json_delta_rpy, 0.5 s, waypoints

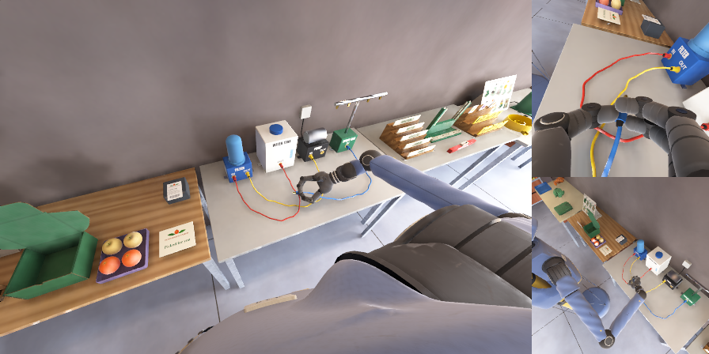R 571 -424 110, 31 72 -62, 95 -20 24, 1, tips 0 -14 159, 15 2 156, -15 18 162. Base. Head -24 49. Camera 123 -40 890, 60 -26 -76, -41 -91 0

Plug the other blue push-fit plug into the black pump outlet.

{"arm": {"position": {"x": 55.4, "y": -113.1, "z": 6.3}, "rotation": {"roll": -0.7, "pitch": 0.2, "yaw": -19.0}, "grip": 0.00, "thumb": {"thumb_x": 0.0, "thumb_y": 14.6, "thumb_z": -9.5}, "index": {"index_x": 0.0, "index_y": -4.9, "index_z": -3.1}, "middle": {"middle_x": 0.0, "middle_y": -19.9, "middle_z": -11.0}}}
